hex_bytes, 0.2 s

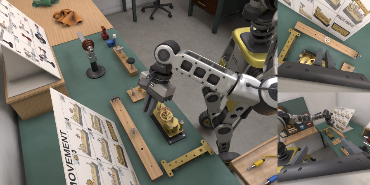R 61 341 943, 9 35 -93, -99 -1 -10, 110. L -5 568 445, -30 92 -26, -65 0 76, 11. Base. Camera 1536, -4 73 68, 100 6 0

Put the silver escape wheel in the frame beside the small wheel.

8008008008008008000008C88808658C87EF670E83800800800
